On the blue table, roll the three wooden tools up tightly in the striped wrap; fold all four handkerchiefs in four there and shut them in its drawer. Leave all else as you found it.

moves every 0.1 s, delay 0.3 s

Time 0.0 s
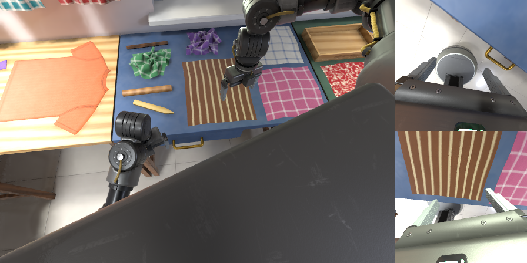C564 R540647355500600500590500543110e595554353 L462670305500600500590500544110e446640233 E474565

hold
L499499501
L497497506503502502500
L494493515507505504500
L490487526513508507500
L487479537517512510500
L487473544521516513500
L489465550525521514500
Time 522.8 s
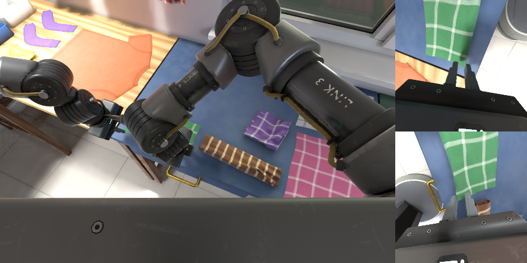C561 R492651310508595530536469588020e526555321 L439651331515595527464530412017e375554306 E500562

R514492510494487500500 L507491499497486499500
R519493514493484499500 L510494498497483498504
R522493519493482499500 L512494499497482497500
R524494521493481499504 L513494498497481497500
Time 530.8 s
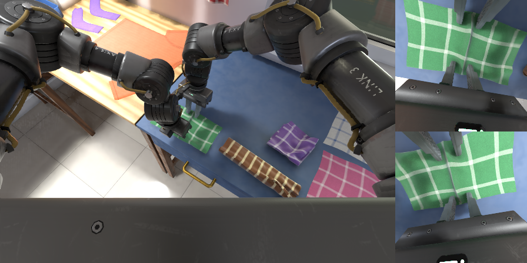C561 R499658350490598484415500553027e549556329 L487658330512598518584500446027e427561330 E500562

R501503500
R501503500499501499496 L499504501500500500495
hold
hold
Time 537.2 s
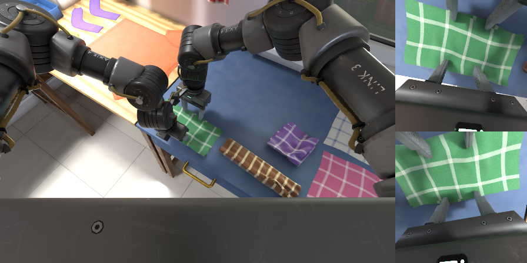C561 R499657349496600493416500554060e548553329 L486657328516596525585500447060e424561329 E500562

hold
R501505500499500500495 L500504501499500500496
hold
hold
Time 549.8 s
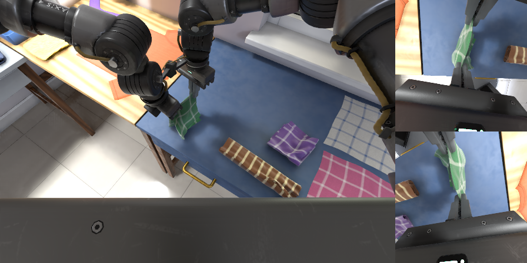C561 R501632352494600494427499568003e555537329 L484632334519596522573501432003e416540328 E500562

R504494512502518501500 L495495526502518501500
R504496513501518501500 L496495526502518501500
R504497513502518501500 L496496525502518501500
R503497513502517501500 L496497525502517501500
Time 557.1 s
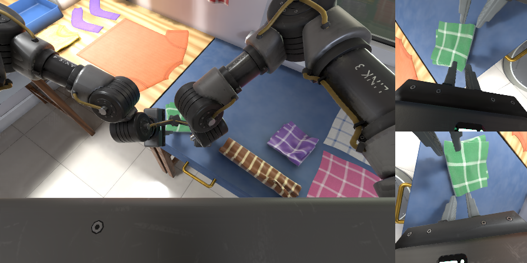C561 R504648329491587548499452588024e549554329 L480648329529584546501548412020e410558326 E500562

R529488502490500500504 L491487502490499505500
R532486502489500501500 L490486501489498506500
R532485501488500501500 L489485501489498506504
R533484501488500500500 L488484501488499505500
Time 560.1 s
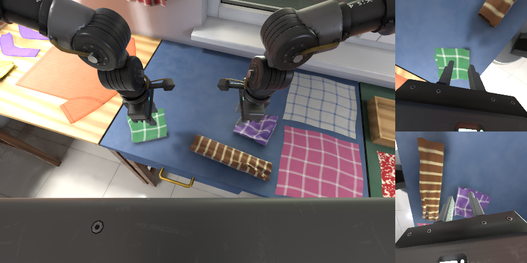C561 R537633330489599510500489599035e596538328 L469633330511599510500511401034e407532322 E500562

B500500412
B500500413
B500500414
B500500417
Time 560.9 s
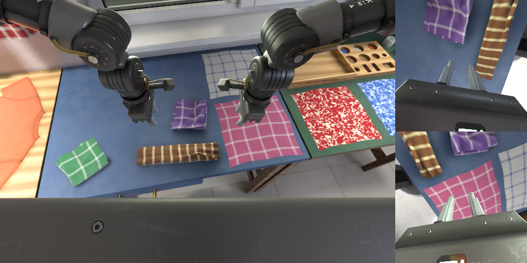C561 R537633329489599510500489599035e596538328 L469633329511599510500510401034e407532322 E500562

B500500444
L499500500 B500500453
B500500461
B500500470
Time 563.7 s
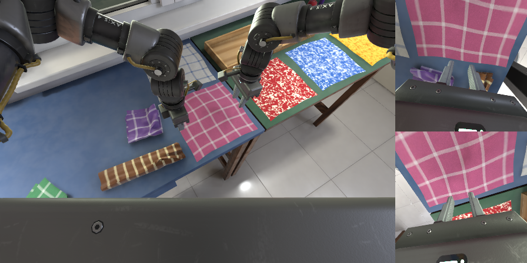C561 R541648357495600500459498591035e589546329 L488649333503600504541502409034e434545331 E500562

R500512504 L502512500
R500510501 L501510500
R500508500 L500508499
R500507500 L500507500
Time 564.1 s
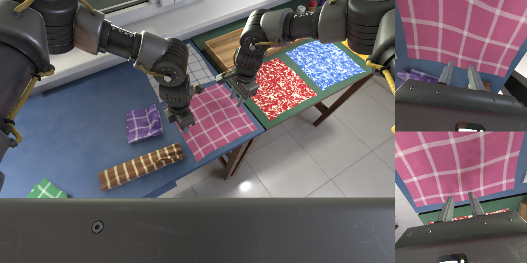C561 R541655361497600498451500587035e583551330 L491655333503600502549500413034e438551331 E500562

R500506500 L500505500
R500504500 L500504500
R500503500 L500503500
R500502500500500500497
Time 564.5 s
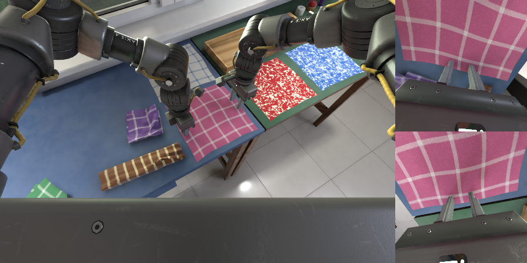C561 R541658362497600498451500587035e582553330 L491658333503600502549500413034e438554331 E500562

L500502500
hold
hold
R500502500500500500497 L500502500500500500496
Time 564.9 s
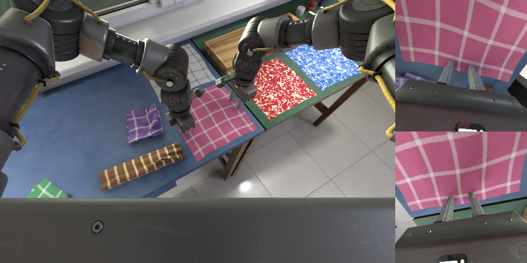C561 R541659362497600499451500587032e582554330 L491659333503600502549500413034e438555331 E500562

hold
hold
hold
R500502500500500500497 L499502500500500500496
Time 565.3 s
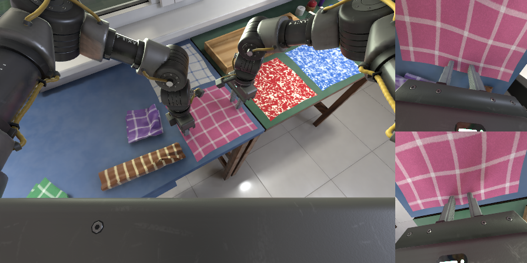C561 R541659362497600499451500587029e582554330 L491659333503600502549500413034e438555331 E500562

hold
hold
hold
R500502500500500501496 L500502500500500500496
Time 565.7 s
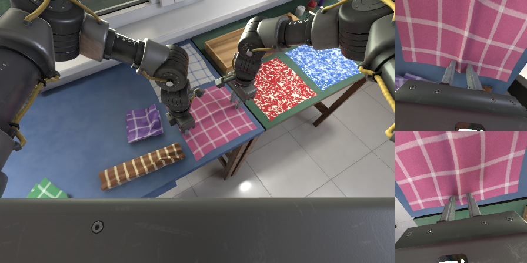C561 R541659362497600499451500587026e582554330 L491659333503600502549500413027e438555331 E500562

hold
hold
hold
R499502500500500500496 L499502500500500500496
hold
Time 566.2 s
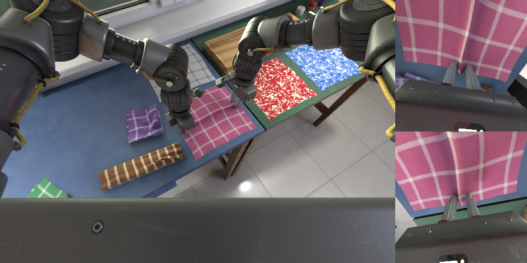C561 R541659362497600499451500587022e582554330 L491659333503600502549500413023e438555331 E500562

hold
hold
R500502500500500500496 L500502500500500500496
hold
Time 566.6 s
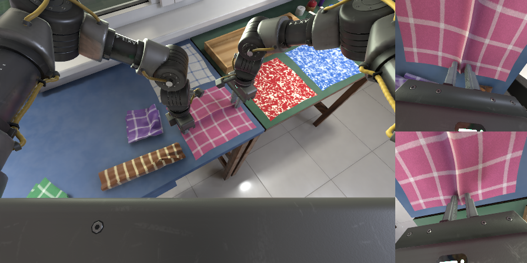C561 R541659362497600499451500587019e582554330 L491659333503600502549500413019e438555331 E500562

hold
hold
R500502500500500500497 L499502500500500500496
hold
hold
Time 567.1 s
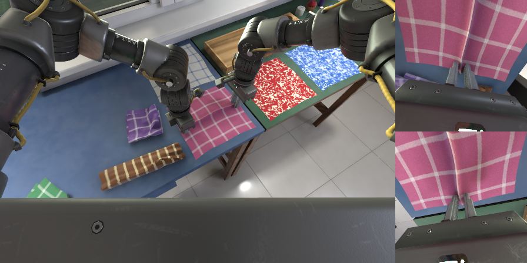C561 R541659362497600499451500587015e582554330 L491659333503600502549500413015e438555331 E500562

hold
R500502501499500500497 L500502501500500500497
hold
R500502500500500500497 L500502500500500500497
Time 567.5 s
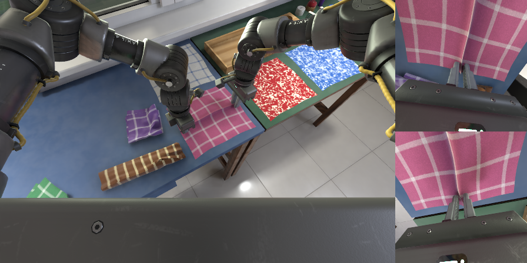C561 R541659362497600499451500587012e582554330 L491659333503600502549500413011e438555331 E500562

hold
R500502500500500501497
hold
hold
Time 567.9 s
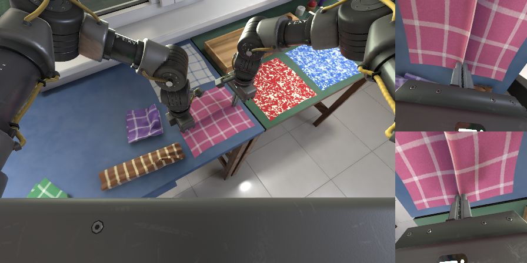C561 R541659362497600499451500587002e581554330 L491659333503600502549500413002e438555331 E500562

R500502500500500500506
hold
hold
hold
hold
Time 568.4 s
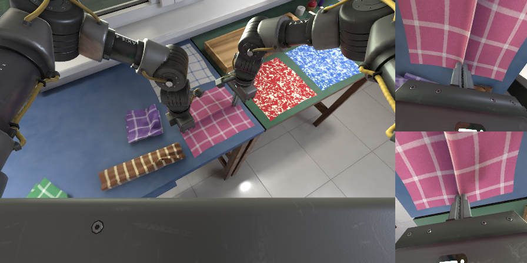C561 R541659362497600499451500587002e582554330 L491659333503600502549500413002e438555331 E500562

hold
R500498500 L499498500
R500494500 L499494500
R500489501 L499489500
R501485500 L500486500
R501484500 L500484499e500486501
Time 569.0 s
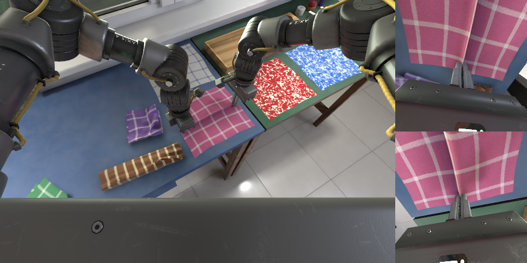C561 R541658361497600499451500587002e582554330 L491658333503600502549500413002e438555331 E500562

R500484500 L500484499e500484501
R500483500 L500483499
R501482499 L500482499
R501480498 L500481498
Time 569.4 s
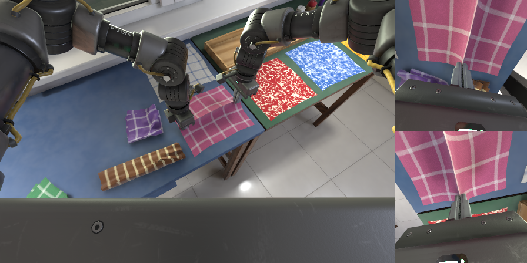C561 R541653362497600499451500587002e583551330 L491653333503600502549500413002e437551331 E500562

R501479498 L501479498
R502479497 L501479497
R502478497e503482498 L502478497
R502479496 L502479496
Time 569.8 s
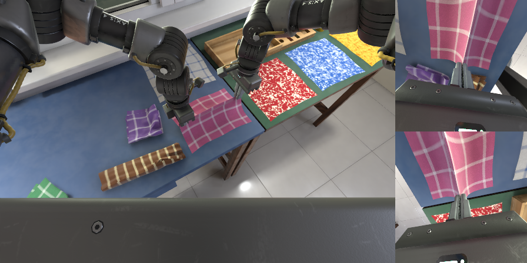C561 R541646361497600499451500587002e585546329 L491646332504600502549500413002e436545331 E500562

R503479496 L502479496
R503481495 L502481495
R504483495 L503483494
R505485493 L504485492
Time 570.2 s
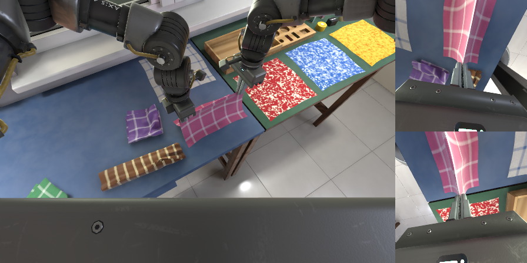C561 R542637360497600499451500587002e587539329 L492637331504600502549500413002e436539330 E500562

R506487490 L506487489499500500500
R509487485499500499500 L509487485
R511487482498500499500 L511488481499500500500e511489498
R513488479 L512488479499500500500e512489498
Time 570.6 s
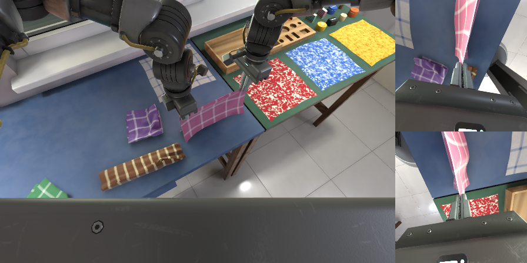C561 R543631357497600499451500587002e590534327 L493631329504600502549500413002e436534330 E500562

R513491478498500499500 L512490479498500499500e511492498
R513493479 L512493479
R512495481498500499500 L511495480498500499500
R511498482 L510498481
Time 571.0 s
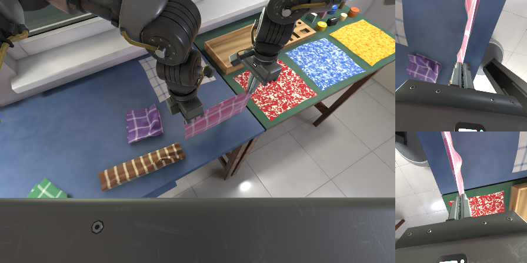C561 R547626350497600497451501587002e596531325 L497626321504600501549499413002e440530329 E500562

R510499483499500499500 L510499482
R510500483499500499500 L510500482498500500500
R510499483498500499500e509496495 L510500483
R510500484e509496495 L509500484498500499500
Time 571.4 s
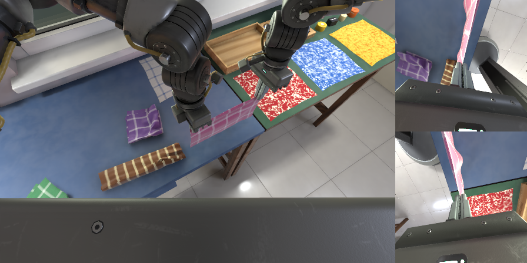C561 R552624342498600495451503587002e603529322 L502624314505600499549496413002e444529329 E500562

R508500486499500499500 L508500485
R506500489499500499500 L506500489499500499500
R504500492499500499500 L504500492
R503501496498500499500 L502500497499500499500
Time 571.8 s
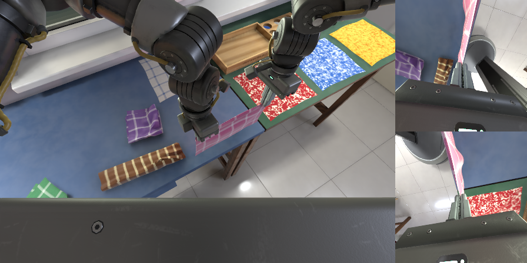C561 R556624336499600493451505587002e607528320 L506624307506600497549494413002e449530328 E500562

L500501499
R499502501499500499500 L499503501498500499500
R499503502499500499500 L499503502
R498504503 L498504503
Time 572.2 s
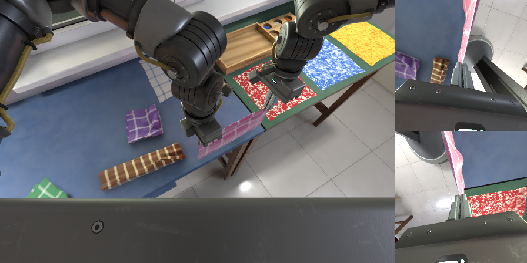C561 R557624333500600492451507587002e608528320 L507624305507600496549493413002e451530328 E500562

R498504504 L497504504499500500500
R497505505 L496505505
R496506507499500500500 L496506506
R495507508499500499500 L495507508499500499500
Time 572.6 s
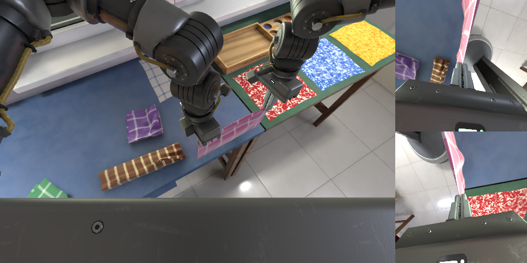C561 R557626334501600490451509587002e607528320 L507626305508600494549491413002e449532329 E500562

R494507510499500499500 L494508509
R493508512499500499500 L492508512499500499500
R492509513499500499500 L492509512498500499500
R492510514498500499500 L491510515
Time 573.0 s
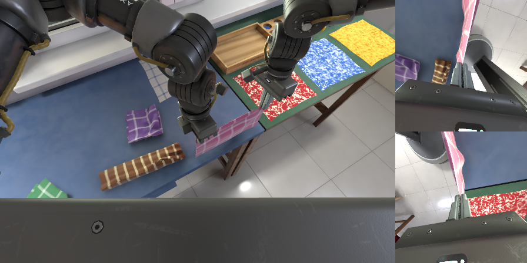C561 R555628337502599489451510587002e604530322 L505628308508599493549490413002e447534329 E500562

R491512516498500499500 L490512516498500499500
R491513517498500498500 L490513516498500499500
R490514516 L490514515498500499500
R490514516499500499500 L490514515498500499500e490508500
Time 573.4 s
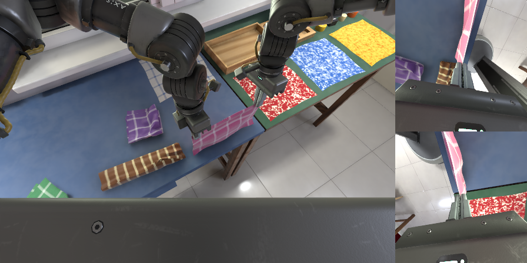C561 R552632342503599487451513586002e598533325 L502632314509599491549487414002e441538330 E500562

R491515516 L490515516
R491515516499500499500 L491515516499500499500
R491517515 L490516516499500499500
R491516516499500499500 L490516516499500499500
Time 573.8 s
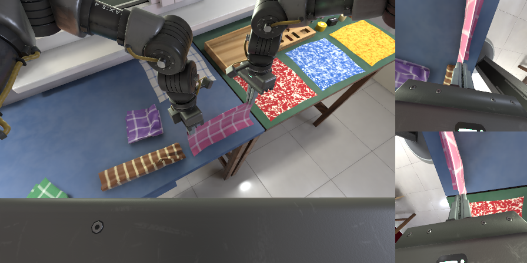C561 R548637349504599484451516586002e590538328 L498637320511599488549484414002e436542331 E500562

R491517516499500499500 L490517515499500499500
R491517516499500499500 L491518515498500499500
R491517515499500499500 L491517515
R492516514499500499500 L491516514499500500500
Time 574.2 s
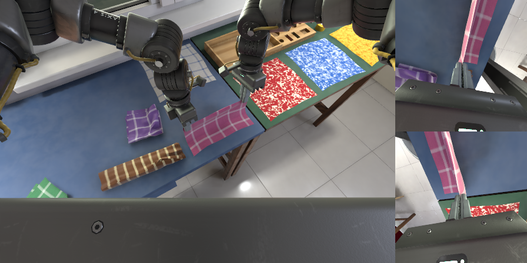C561 R545644355505598482452518586002e581543330 L495644326512598486548482414002e432546331 E500562

R492515513 L492514512499500500500
R493513512499500499500 L493513511499500499500
R494511511 L494512510499500499500
R495510510 L494510510
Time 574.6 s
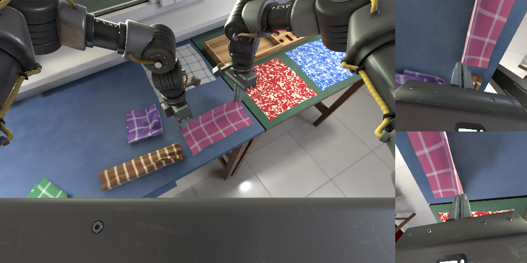C561 R541650361507598480452520585002e570550331 L491650332513598484548480415002e430551330 E500562

R495509509500500499500 L494509509499500500500
R496508507 L495508507
R497506505 L497506505
hold
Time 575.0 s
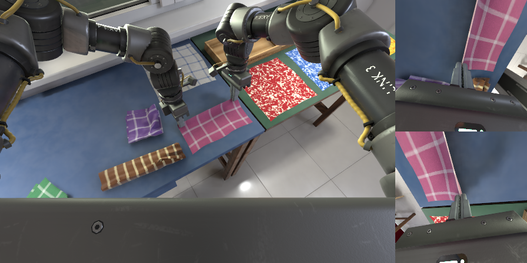C561 R539655365507598479452522585002e560556330 L489655336514598483548478415002e429554330 E500562

hold
R500500500 L500500500
R500500500
hold
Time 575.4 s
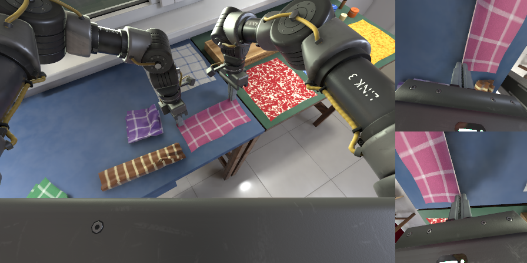C561 R538657367508597479452522585002e554560329 L488657338514597482548478415002e430556330 E500562

hold
R500500500500500500510 L500499500500500500506
R500499501 L499499500500500500509
L499498501
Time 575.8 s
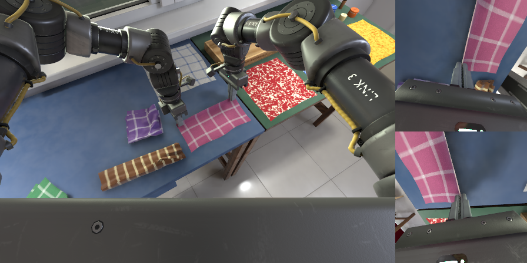C561 R538657367508597479452522585002e554560329 L488657338514597482548478415002e430556330 E500562

R499499501500500500505 L499498501501500500507
R499498501501500501500
R499497502 L499498501501500501500
R499495503502500501500 L499496503501500501500e502492500
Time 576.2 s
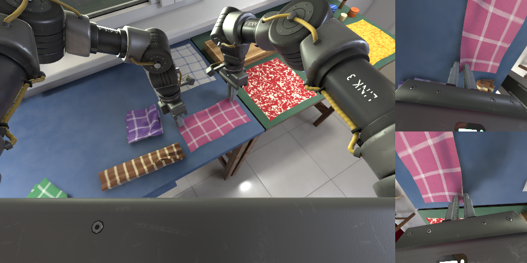C561 R538657367508597479452522585017e553560329 L487657338514597482548478415017e429556330 E500562

R497493503502499501500 L499493503502500501500
R498490503503500501500 L498490503502500501500
R498487504504500502503 L497487504502500502503
R498487503504500503500 L497486505503500502500
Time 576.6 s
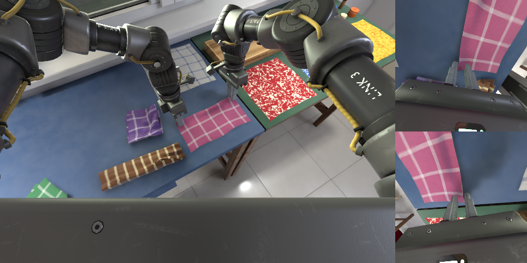C561 R537656368507598481452520585017e554559329 L487656339513598484548480415017e429555330 E500562

R498487503505500503505 L498487505503500502505
R499489500505504503500 L498489505503503501500
R501490496504508502503e527495502 L498491505502506500503
R503491491504512502500e533496501 L499492506502511500500
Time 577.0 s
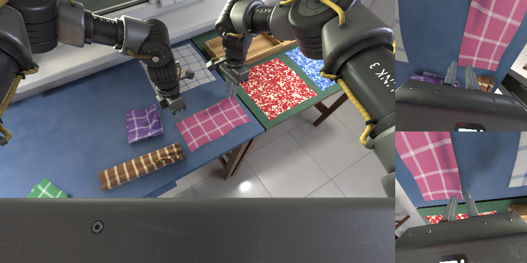C561 R536651370504599486451514586022e560554330 L486651341511599488548484414022e429550330 E500562

R505492486504515501503 L501492507502515500503
R506493482504518502500 L502493507501518499500
R506494479504519502500 L503494506501519499500
R506495478504519502500 L503495507502519499500
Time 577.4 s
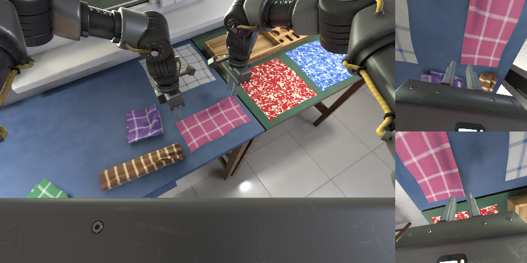C561 R537647367500600492462507592028e571551331 L485647343510599490539487409028e430546330 E500562

R506495479504519502505 L504496507502519499504
R506495479504520502500 L505497507502520499500
R506496479504520502500 L506497507501520499503e514491500
R505498479504519502500 L506498506501520499500e513492500
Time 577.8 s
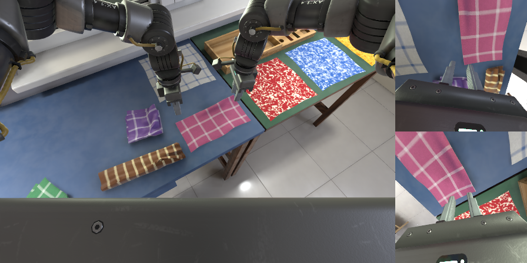C561 R539644360497600499486501599033e585550330 L486645346508599489514488402032e433543331 E500562

R504499480504519502505 L507498506502520499500e513494500
R501500481503519502500 L508500505502520498500e513495499
R498500482502520503500 L509500505501519498505
R497501482501520504500 L510501505501519498500
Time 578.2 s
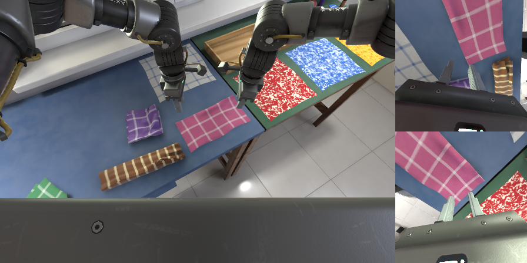C561 R541643351495600506513495599038e596551327 L489644349507599489487490401035e438541331 E500562

R496500482501519504505 L512499506501519497503
R494502480501519505500e504505498 L513502505501520497500e513505500
R492503480501519505500 L514502505500520497500e513508500
R490503481501520505500 L515503505500519497500e514508500
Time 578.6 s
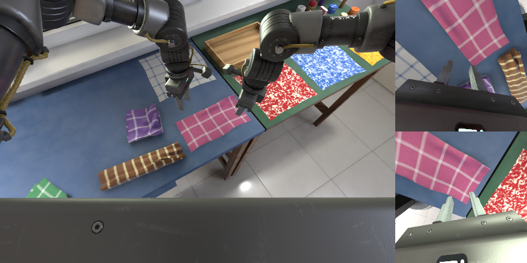C561 R541642344493599511540493591043e601553325 L493643351507599489460493409043e444538330 E500562

R490504481501520504506 L516503505501519497506e515508499
R489504481501519504500 L516503504501519497500
R489505481501518504503e488505503 L516504504501519497503
R488505484501516504500e487502504 L516504504501516498500e517509498
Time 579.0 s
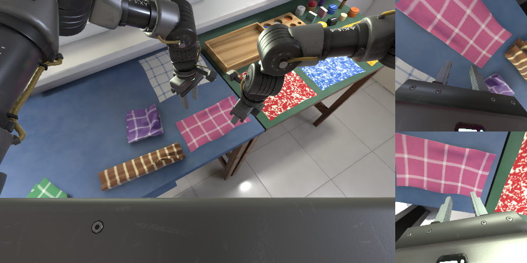C561 R537644337490598515563495577049e602556325 L498645353508599487437495422049e449541330 E500562

R488506487500514503500 L516505502501514498500e514514499
R488508491500510502500 L514507499500510498500e511515498
R489509496500507502504 L511507499501507499504e510509497
R490511499499505501500 L510510497501505499500e509509498
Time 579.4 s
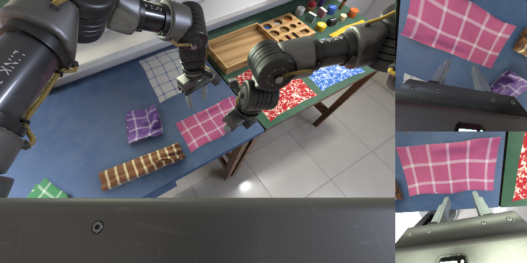C561 R533646330489598519580497560052e597558326 L505646355508599487420498440052e456544329 E500562

R490512502499504501500 L510511495501504500500e510510498
R489511503500503501500 L510510495500503500500e509511497
R490511503500503501504 L508510495500503500504e508512498
R492509502500503501500 L507509496500503499500e505509498
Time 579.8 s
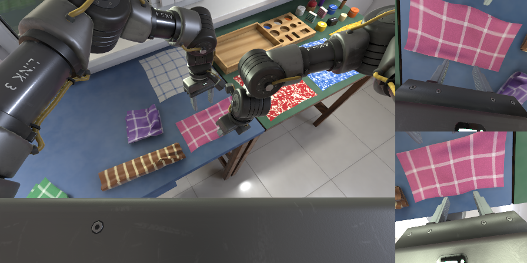C561 R529650328489598519586499552056e593562327 L509650354508599486414500448056e460549328 E500562

R494506503 L505506497
R497505501500501500500
hold
hold
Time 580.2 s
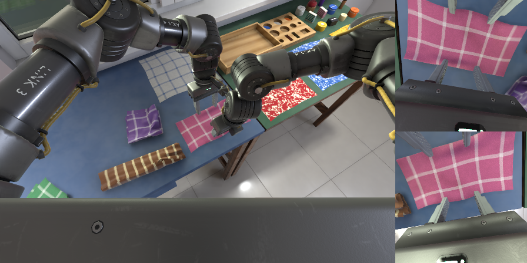C561 R525654329488597520588501548060e589565327 L513654352508599486412501452060e463553327 E500562

L502502501502500499496
L504503502504500499500
L506504502505500498500
L507504502505500498496
L507504503505500498500
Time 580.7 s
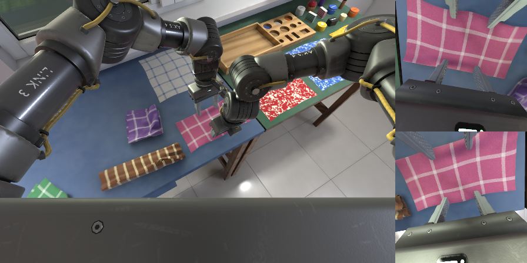C561 R525655330489597520588501548060e588566327 L513654352509599487412501452060e464554327 E500562

L508504504505500498496
L509503505505500498500
L510502506505499497496
L511501507504499497500
